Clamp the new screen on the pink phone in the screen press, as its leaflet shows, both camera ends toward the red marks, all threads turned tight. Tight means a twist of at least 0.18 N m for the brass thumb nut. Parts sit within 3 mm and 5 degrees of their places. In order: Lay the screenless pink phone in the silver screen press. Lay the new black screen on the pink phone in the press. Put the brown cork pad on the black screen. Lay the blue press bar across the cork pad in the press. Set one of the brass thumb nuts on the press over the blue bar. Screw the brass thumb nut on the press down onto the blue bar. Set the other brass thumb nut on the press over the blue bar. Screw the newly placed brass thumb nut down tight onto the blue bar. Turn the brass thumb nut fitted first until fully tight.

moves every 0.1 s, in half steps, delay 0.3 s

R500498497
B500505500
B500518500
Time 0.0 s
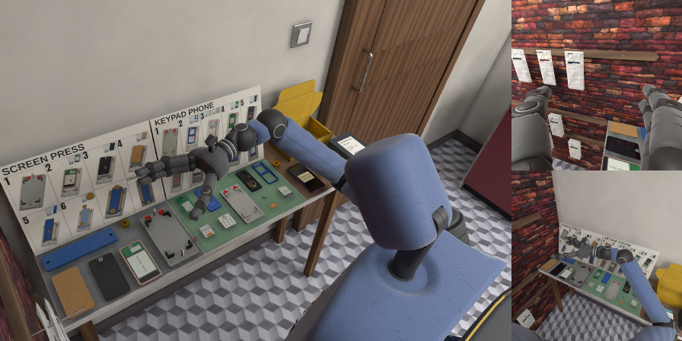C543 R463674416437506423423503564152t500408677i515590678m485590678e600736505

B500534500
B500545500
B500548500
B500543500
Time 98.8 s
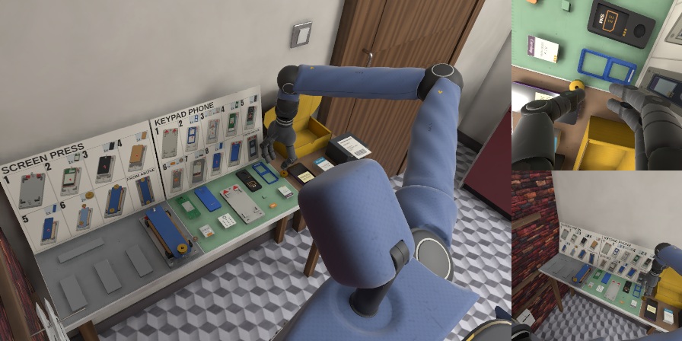C543 R541749535500600500414500551038t500469676i515530677m485529678e640634496

R509498487500402500500e507494495
R508496488500404500500e507492495
R509496489500404500500e507492495
R508498488500402500500e505494497
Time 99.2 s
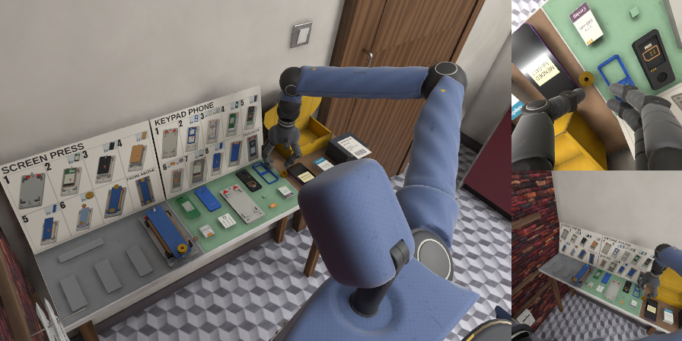C543 R543749533500600500402500481038t500469676i515530677m485529678e641632495

R508496488500402500500e505494497
R508496488500402500500e507492495
R509498489500404500500e507496495
R509496489500406500500e514516499
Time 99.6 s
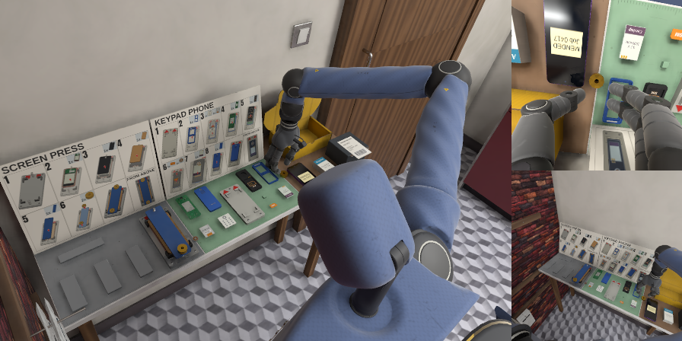C543 R545749531500600500438500421038t500469676i515530677m485529678e643630494

R508496488502410501500e517522499
R506498490500428500500
R504496493500448500500
R501494496500472500500
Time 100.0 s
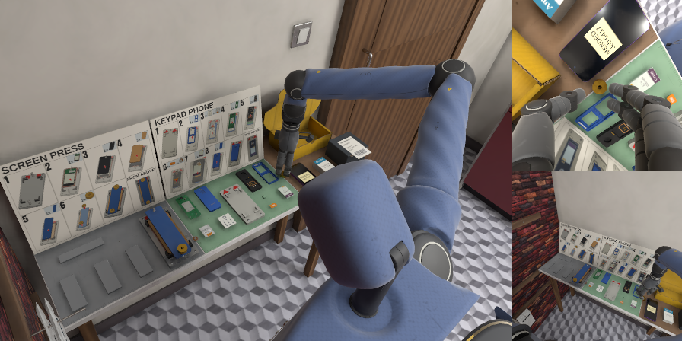C543 R547749529500600500503500400038t500469676i515530677m485529678e645631493

hold
R500498497
R498498499500500500500
hold
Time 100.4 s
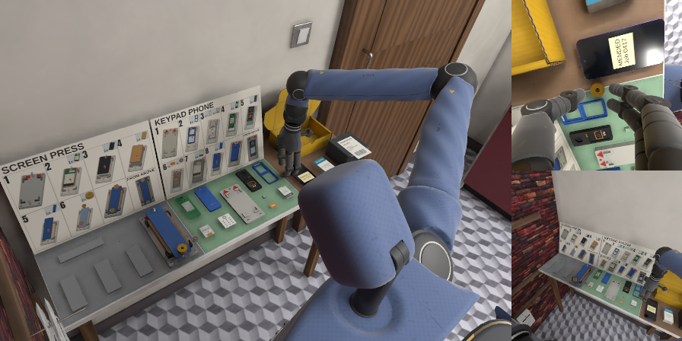C543 R548749528500600500536500407038t500469676i515530677m485529678e646631493

hold
hold
R501506498500508500500
R501514498500514500500
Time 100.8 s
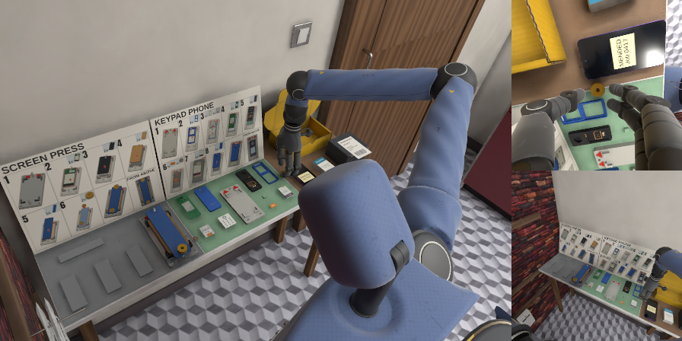C543 R548749529500600500536500407038t500469676i515530677m485529678e646631493

R500520500
R501520498503504500500
R500520497
R500516497
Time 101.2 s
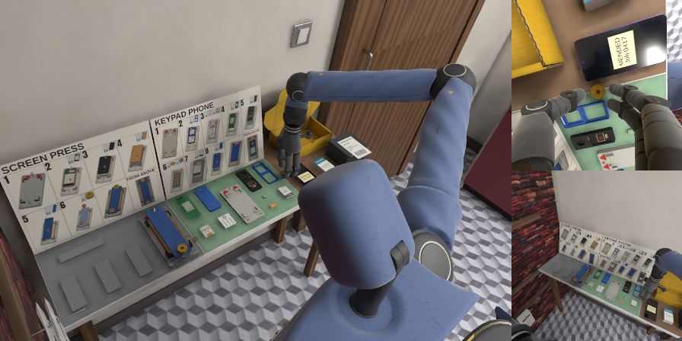C543 R548752529500600500530500405038t500469676i515530677m485529678e645633494

R500508497500500500500
hold
Rt500504500i500496500m500496500
hold
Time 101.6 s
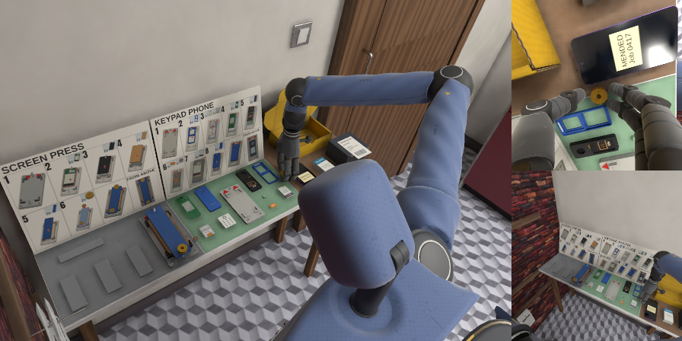C543 R548756529500600501529501404038t500469676i515530677m485529678e645634494

hold
Rt500505500i500496500m500496500
Rm500496500
Rt500505500i500496500
Rt500505500i500496500m500496500
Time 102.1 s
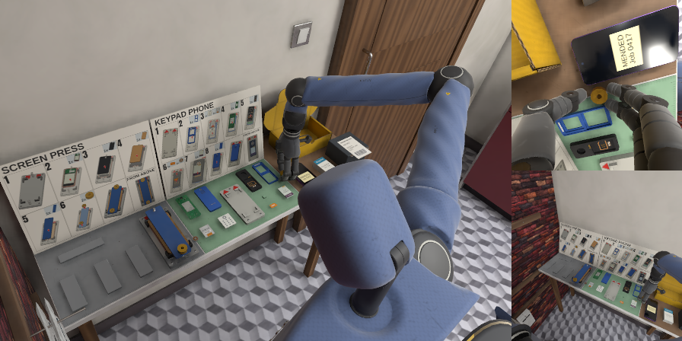C543 R548756529500600501529501404031t500472676i515526677m485525678e645634494

Rt500505500m500496500
Rt500505500i500496500
Rt500505500i500496501m500496501
Rt500502500m500496501
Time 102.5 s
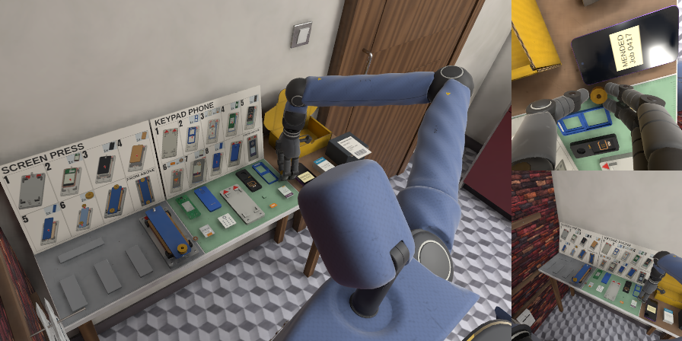C543 R548756529500600501529501404023t500476677i515522677m485521678e645634494

Rt500503499i500499500m500498500
Rt500509496i500496497m500495497
Rt500515494i500492496m500492496
Rt500515494i500491496m500491496
Ri500490497m500490497
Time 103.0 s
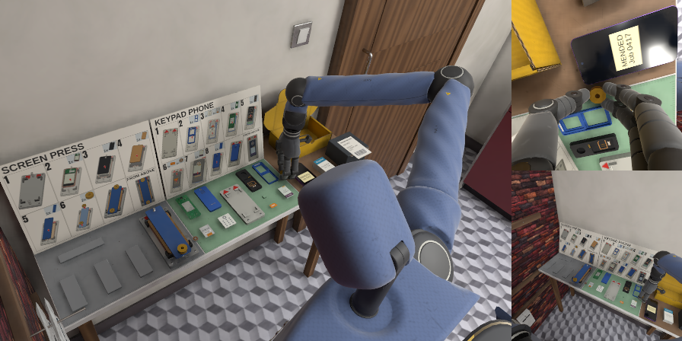C543 R548756529500600501529501404019t500478677i515520678m485519678e645634494

hold
hold
R494482492500496500500
R484466488500486500500e490480499
R457450473500464500500
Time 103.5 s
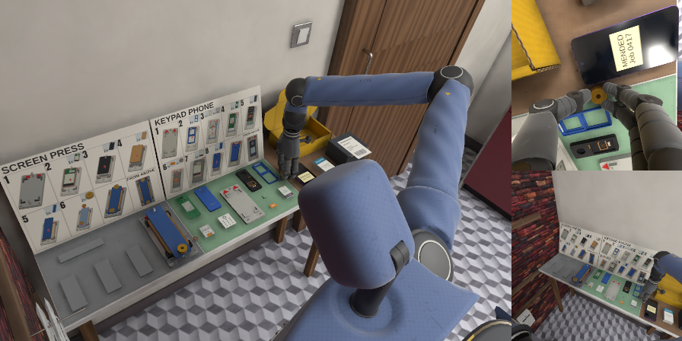C543 R548756529500600501529501404016t500480676i515519677m485518677e645635494

R429444459500444500500
R412442449498430499500
R406444447498422499500e421448511
R403446444500418500500e417446507
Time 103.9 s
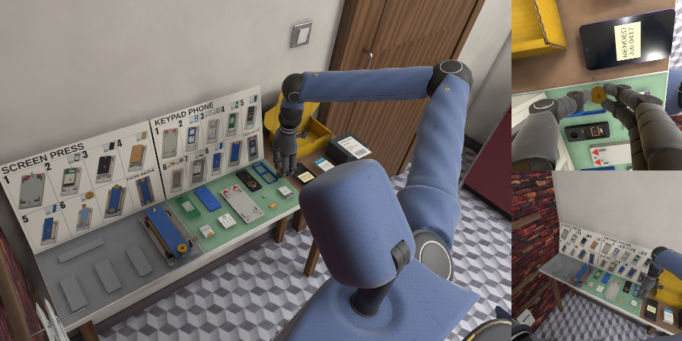C543 R539748524499600501551501414016t500480676i515519678m485518678e639628495

R400450441500418500500e415450506
R398460440499416502500e409456503
R397468442499414502500e406458500
R395474440499414502500e402464499
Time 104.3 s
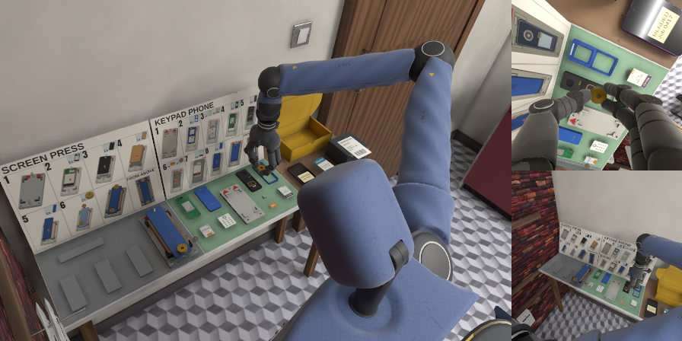C543 R519737512500600501590500457016t500480676i515519678m485518678e621616496

R394480439500412500500e396468497
R395486437499412502500e396474494
R394486439499412502500e404500501
R394488439499412502500e404508501
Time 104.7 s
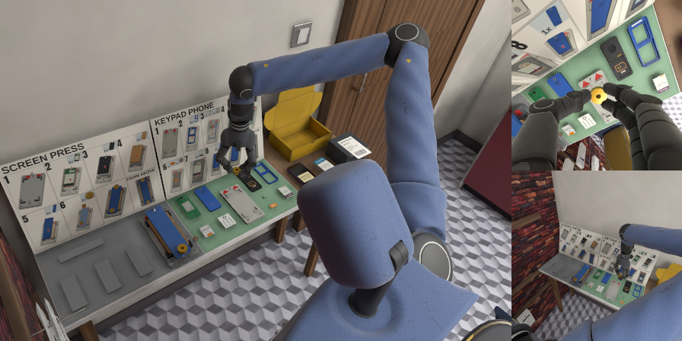C543 R497732500500600501598500520016t500480676i515519678m485518678e599607495

R394496439499412502500t500512496i500489496m500490496e396498491
R392502438500412503500e390488480
R392512438500412503500e388492476
R398522440499414502500e388498473
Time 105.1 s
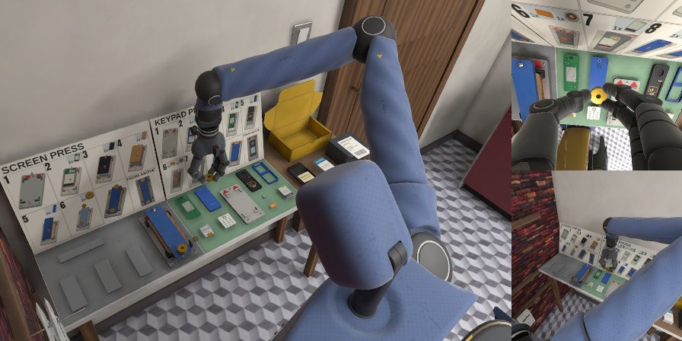C543 R474731487500600500566500575016t500480676i515519678m485518678e576605493

R403526444499418502500
R409528446500422503500
R417528452500432503500
R440526466500452503500
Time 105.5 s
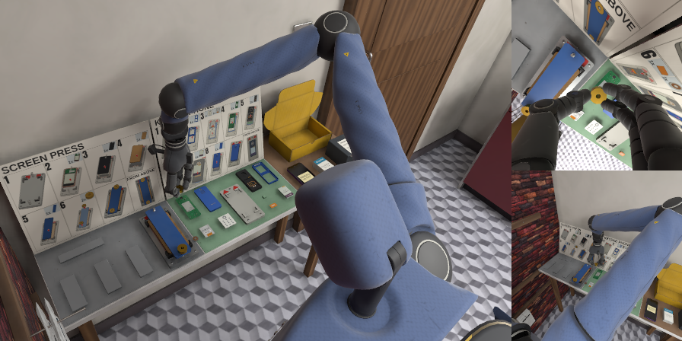C543 R452735474501600500509500600016t500479676i515519677m485518677e552603486

R465522480502470501500
R487514491502486501500
R497506495
hold
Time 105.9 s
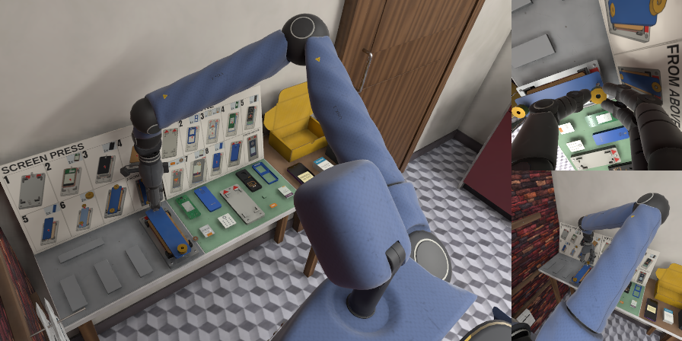C543 R439741467500600500471500596016t500479676i515519677m485518677e536604481

R501500498
hold
R500500497
hold
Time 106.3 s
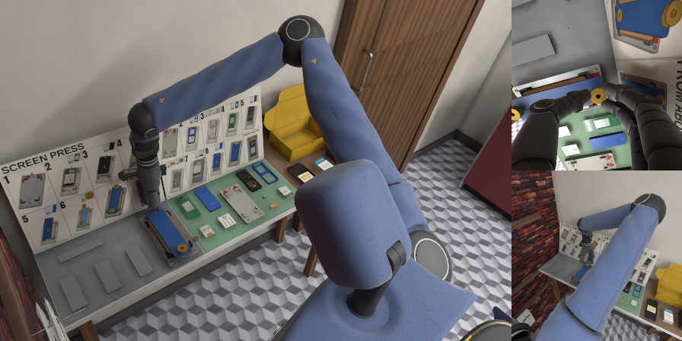C543 R438742467500600500469500595016t500479676i515519677m485518677e536605481

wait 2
R500502497
R500508497
R500510497
R500508497
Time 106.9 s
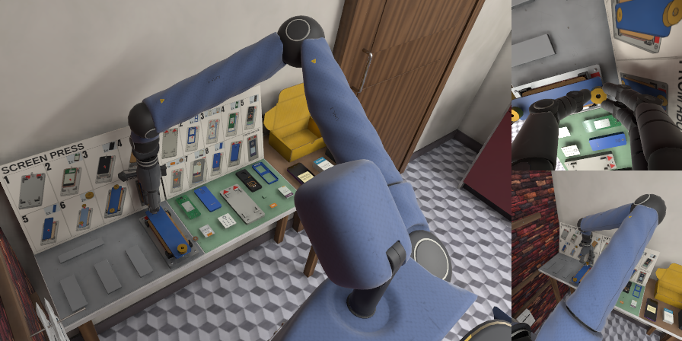C543 R438743467500600500469500595016t500479676i515519677m485518677e536605481

hold
R501504498
hold
hold
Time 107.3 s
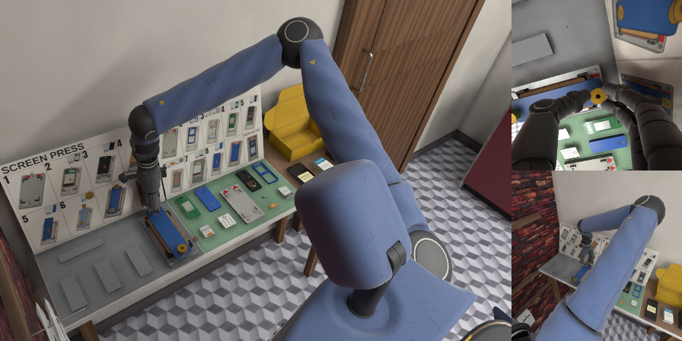C543 R438745466500600500469499595016t500479676i515519677m485518677e535606481

hold
R501494498
R501486498
R500486497
hold
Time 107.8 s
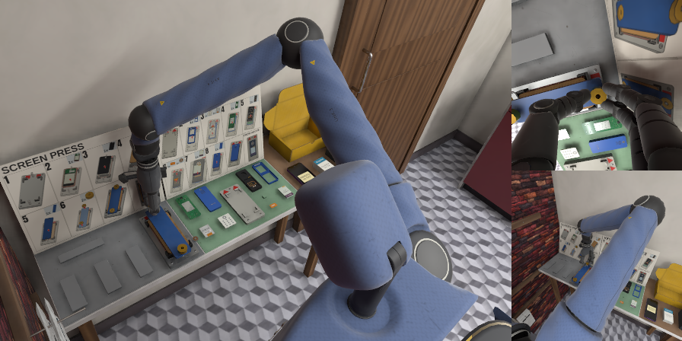C543 R438744467500600501469499595016t500479676i515519677m485518677e535606481

R500494497
hold
hold
hold
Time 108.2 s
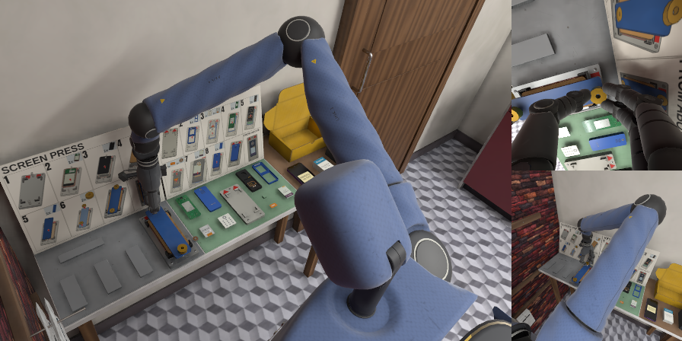C543 R438743467500600500469500595016t500479676i515519677m485518677e536605481

R500502497
R501508498
R501510498
R500508497
R500504497
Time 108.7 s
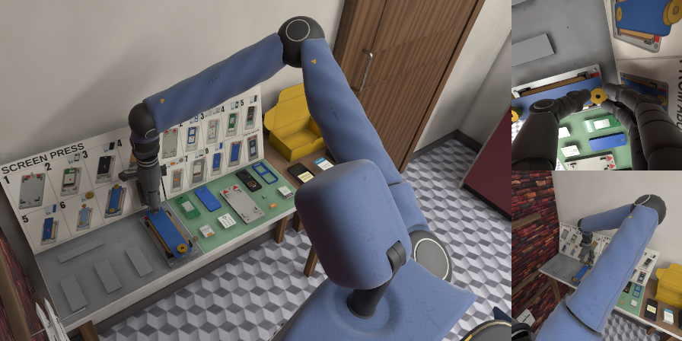C543 R438744467500600500469500595016t500479676i515519677m485518677e536606482

hold
hold
hold
hold
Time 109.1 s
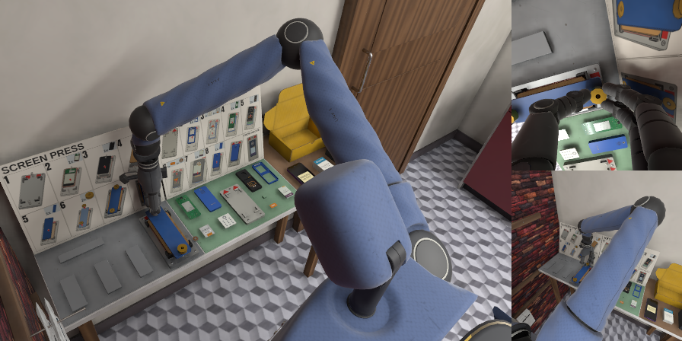C543 R439745467500600500469500595016t500479676i515519677m485518677e535607482

R498496496500542500500
R498496496500582500500e505530518
R497498497500600500500
R497498497500604500500
R497496497500604500500
R498496499500602500500e504536517
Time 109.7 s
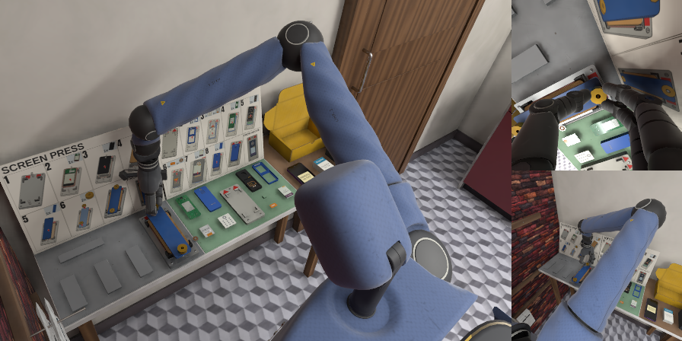C543 R438745467500600500506500600016t500479676i515519677m485518677e536611485

R498498499501602498500
R498496499501602498500
R498496499500602500500
R498498499502602501500e504536514
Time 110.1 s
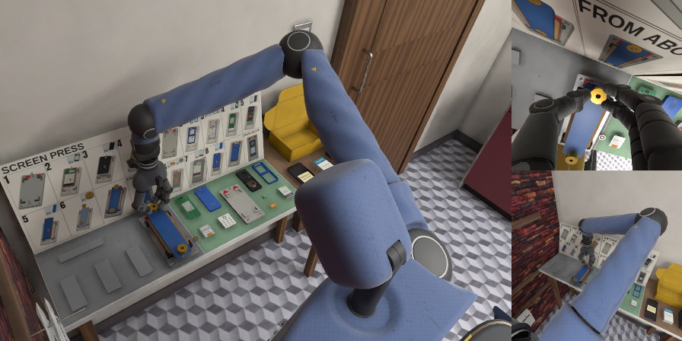C543 R438746467499600500573501568016t500479676i515519677m485518677e538618489

R498498499501602498500
R498496499501602498500
R500496497500602500500e504530511
R501498498500604500500
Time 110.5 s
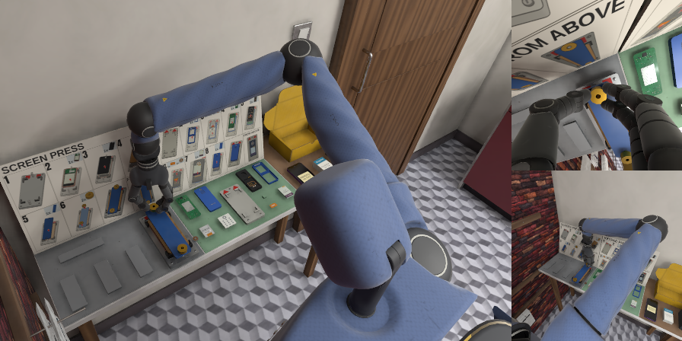C543 R438746467499600500600501500016t500480676i515519677m485518677e539625491

R501496498500604500500
R501496498500602500500
R500498497500600500500e502526507
R500496497501600498500
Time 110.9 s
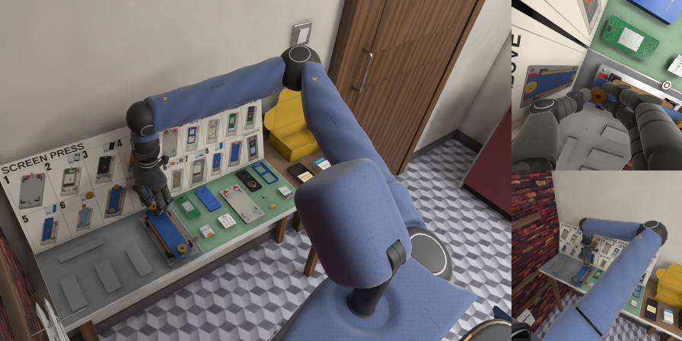C543 R438746468499600500573500431016t500479676i515519677m485518677e540632494

R500496497501598498500
R500498497500594500500
R500496497500592500500e502504501
R500496497500592500500e498486496
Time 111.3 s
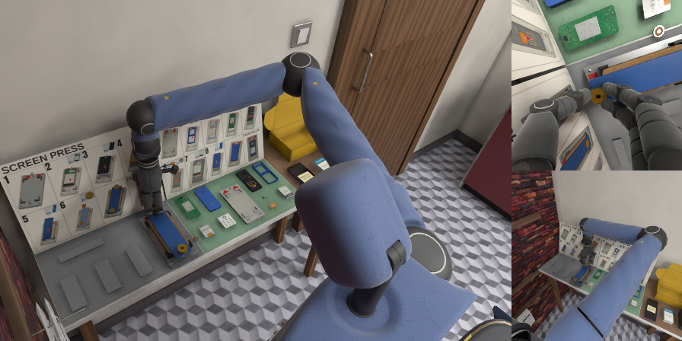C543 R438746468500600500508500400016t500479676i515519677m485518677e541637495

R501496496500594500500
R501496496500596500500e503516505
R500498497500592500500e499508502
R498496496500590500500e500488497
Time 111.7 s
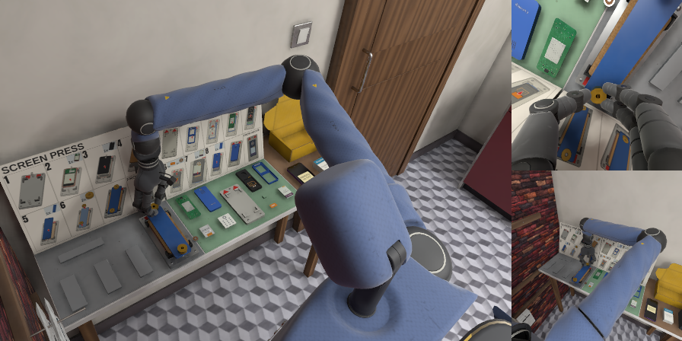C543 R439746468500600500443500418016t500479676i515519677m485518677e541637496

R498496496500594500500
R498496496502596501500e502514504
R498496496502594501500e500500500
R498496496500592500500e498486496
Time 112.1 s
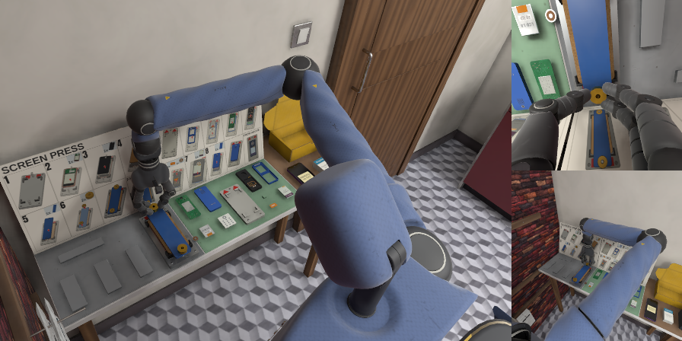C543 R439746468500600500404500472016t500479676i515518677m485518677e541637496

R498496496500592500500
R498496496500594500500e503518505
R500496497500586500500
R500496497500550500500
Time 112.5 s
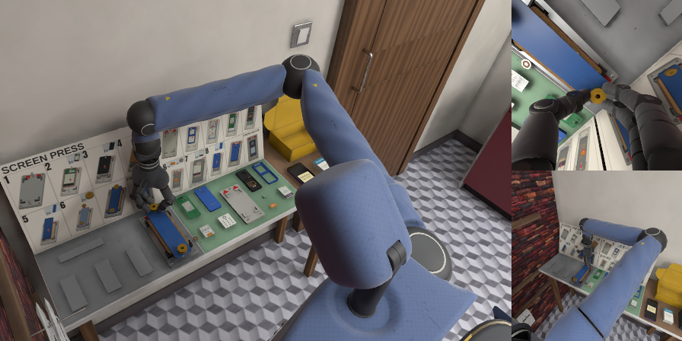C543 R439746467500600500408500539016t500479676i515518677m485518677e541637495

hold
R500496497502502501500
hold
hold
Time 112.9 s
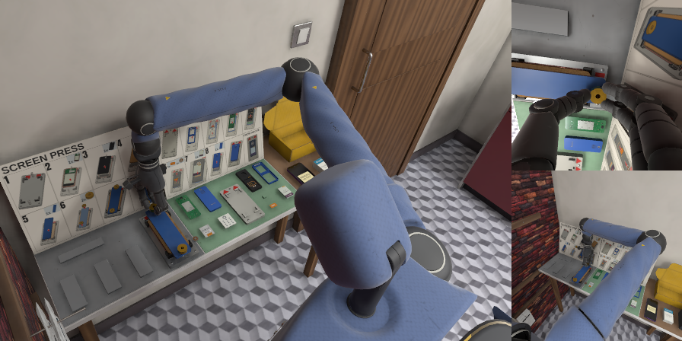C543 R439746467500600500437500577016t500479676i515518677m485518677e541639496

R498498499500498500500t500508497i500494498m500494498e495490496
R498496499500490500500t500502500i500498500m500499500e494472492
R500492497500462500500t500499500i500501500m500501500e496458489
R500490497500432500500t500498500i500503500m500503500e496462489
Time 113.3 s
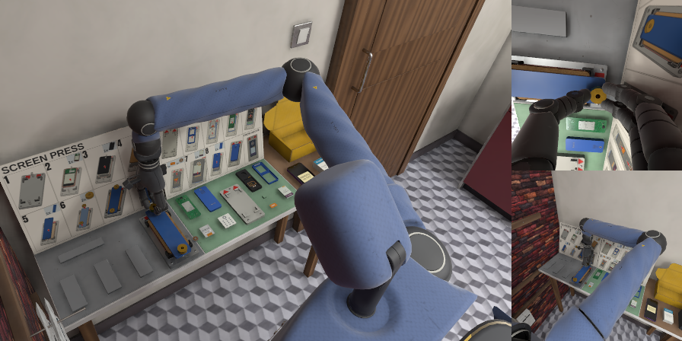C543 R439746467499600500437499578016t500479676i515518677m485518677e541638496

R500490497500414500500t500497499i500504499m500504499e495472490
R500492497500406500500t500497500i500504500m500504500e497476492
R501496498500404500500t500498500i500502500e497478492
R501498498500404500500i500501500m500502500
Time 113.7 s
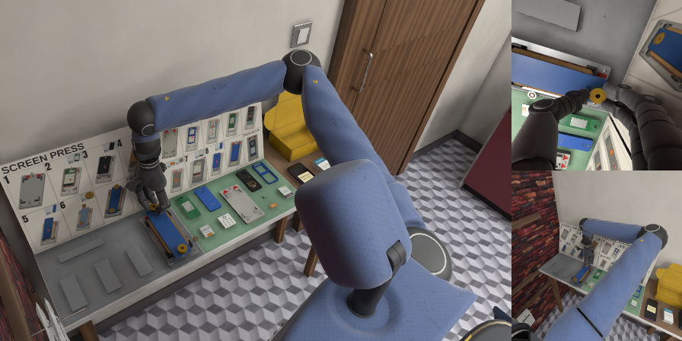C543 R439745467500600500414500552022t500476677i515521678m485520678e541630494

R500498500500402500500t500499500i500501501m500502501e495476490
R500498500500402500500i500502501
R498496499500404500500m500502501e494474489
R500498497500406500500m500501500
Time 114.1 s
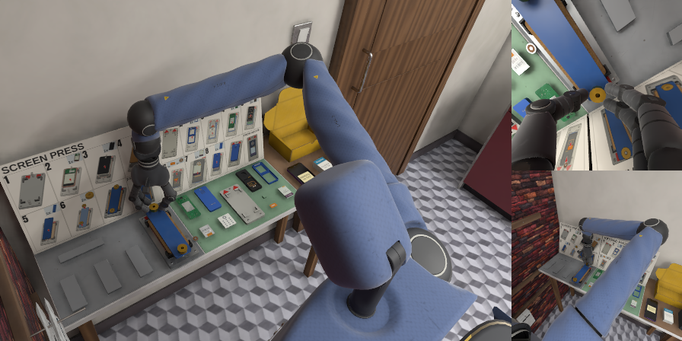C543 R439745467500600500401500484027t500474677i515523677m485523677e540625492

R498496499500410500500i500501500
R497498497500410500500
R498498499500406500500
R498496499500400500500
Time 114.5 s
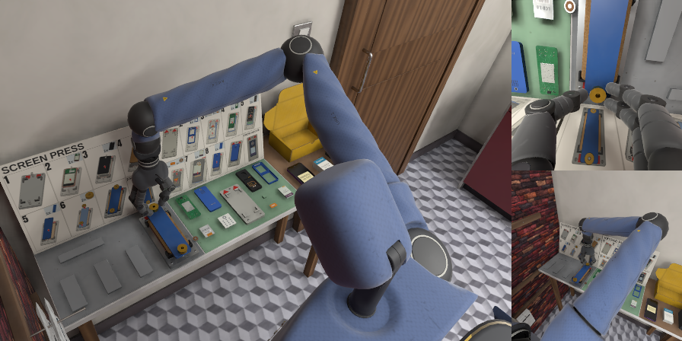C543 R439745468500600500435500424029t500473677i515525678m485525678e539619489

R498496499500398500500
R498498496500398500500e490474484
R498498496499396502500
R497496495499396502500e489468479
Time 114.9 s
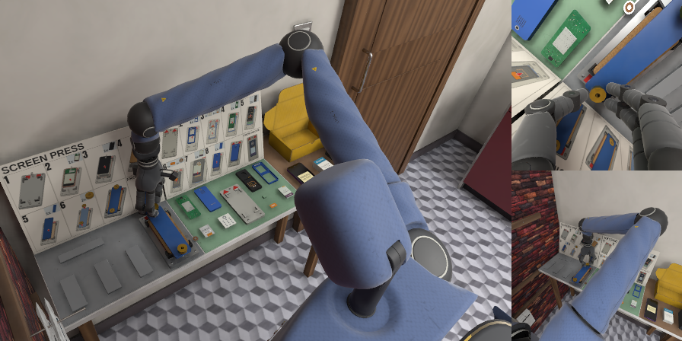C543 R438745468500600500500500400029t500473677i515525678m485525678e537614487

R497496497502398501500
R498496496502398501500
R501498496500398500500e486470477
R500496497500398500500
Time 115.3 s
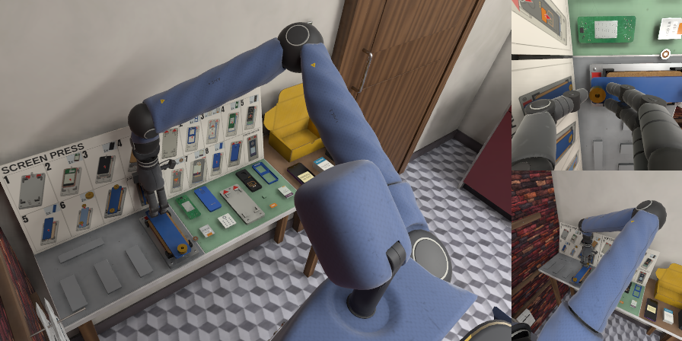C543 R438745468500600500569500428029t500473677i515525678m485525678e535607482

R498496496500396500500
R500498494500396500500e484470473
R501498496499396502500
R501496496499394502500e482468469
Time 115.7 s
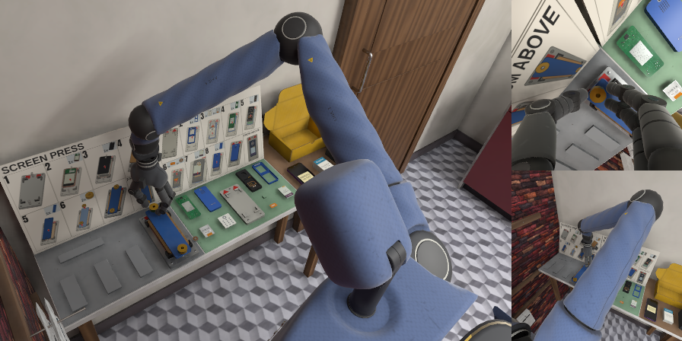C543 R438745467500600500600500494029t500473677i515525678m485525678e532600476

R502496494500392500500
R501496496500392500500
R501498496500394500500e479472466
R503498497499394502500t500504500i500496500m500497500
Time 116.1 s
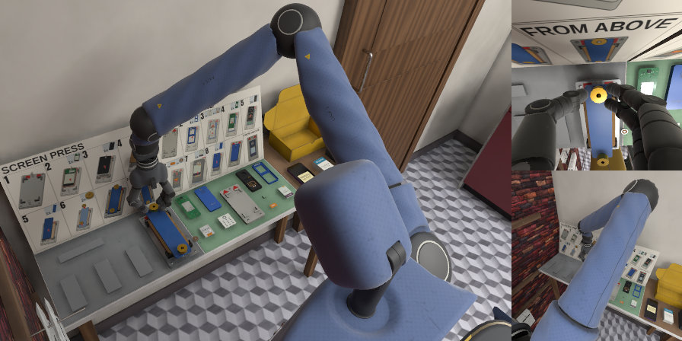C543 R438745467500600500575500566029t500473677i515525678m485525678e529591469

R503496497499396502500t500505500i500495500m500495500
R501496498500400500500t500505500i500495500
R501498498500430500500t500505500i500495500m500495500e489494485
R500498497500470500500t500501500i500495500m500499500
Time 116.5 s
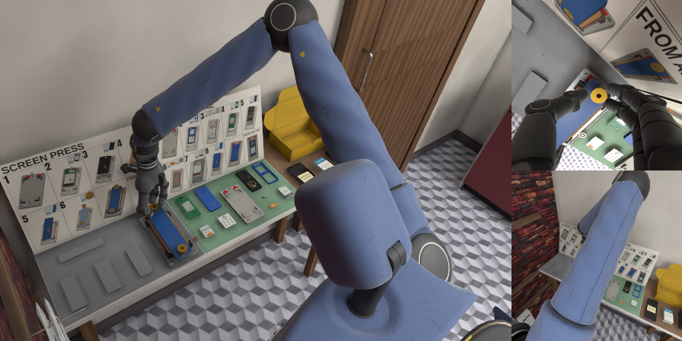C543 R438745467500600500507500600027t500475677i515524678m485524678e525585461

Rt500502499i500499499m500498499
Rt500507497i500495498m500494498
Rt500512495i500493497m500491497
Rt500511496
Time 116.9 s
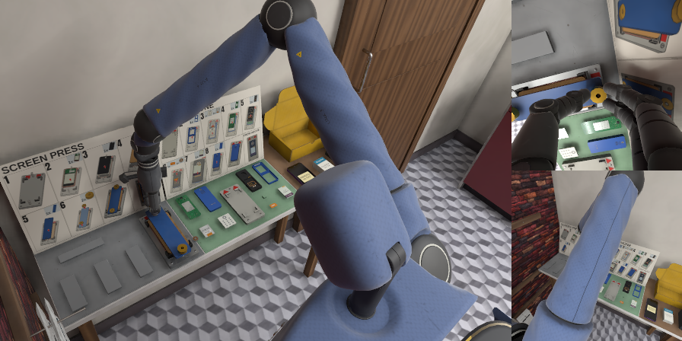C543 R439745467500600500467500594020t500478677i515520679m485521678e524583459

R500496497500512500500
R500496497500550500500e514528533
R497496497500584500500i500493498
R497496500500602500500i500492497
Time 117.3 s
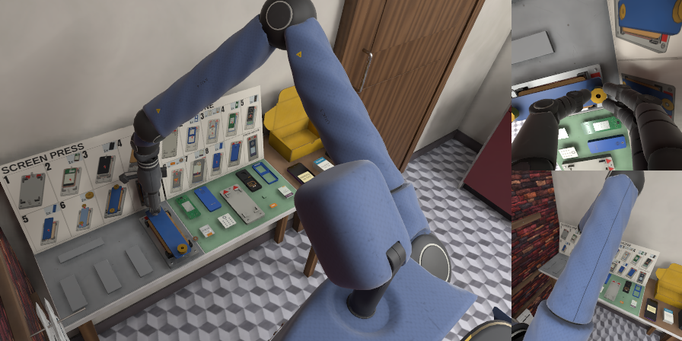C543 R439745467500600500468500595018t500479676i515519678m485521678e524584459

R498496499503606500500t500511496i500491497m500490497
R498496499503608500500t500513495i500490496m500490496
R498496499500606500500m500490496
R498496499500606500500
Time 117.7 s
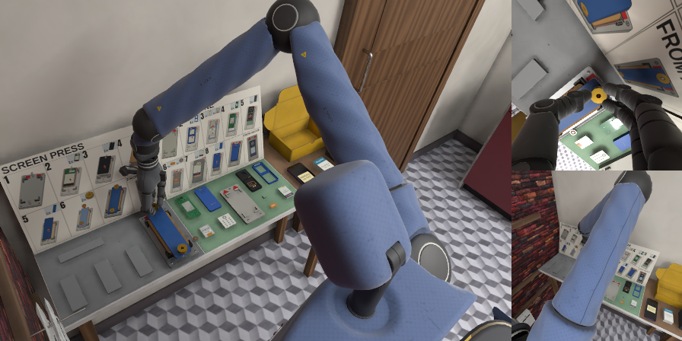C543 R438745467499600500528501596017t500480676i515519678m485520678e529591468

R498496499500604500500t500514495
R498496499501602498500e508538528
R501496498501602498500
R501496498501602498500
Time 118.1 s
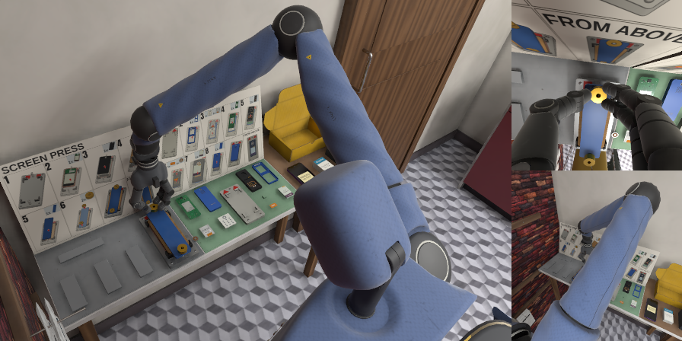C543 R438745467499600500588501548017t500480676i515519678m485519678e533600477

R501496498500602500500e509538524
R501496498500602500500
R501496498501604498500
R503496497501602498500e504536520
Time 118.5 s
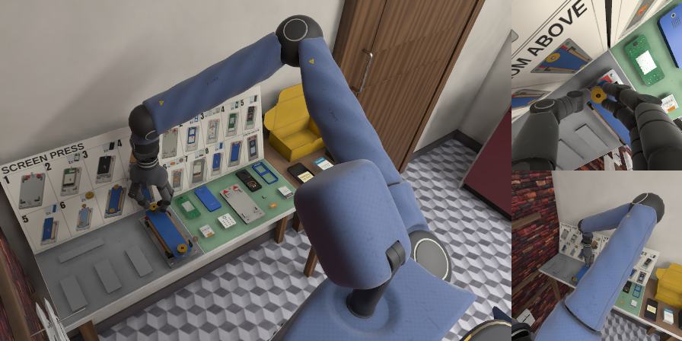C543 R438745468499600500597501476016t500480676i515519678m485519677e536607482

R503496497500602500500
R501496496500602500500
R501496496498602499500e504536517
R501496496498602499500
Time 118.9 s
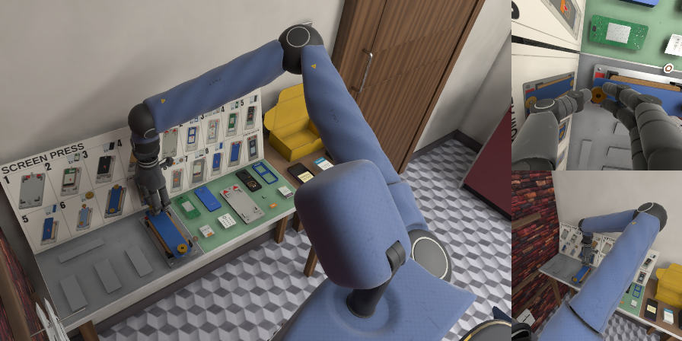C543 R438745468499600501554501416017t500480676i515519678m485519677e538614487

R501496496500602500500
R501496496500602500500e504534514
R500496494500602500500
R500496494500602500500
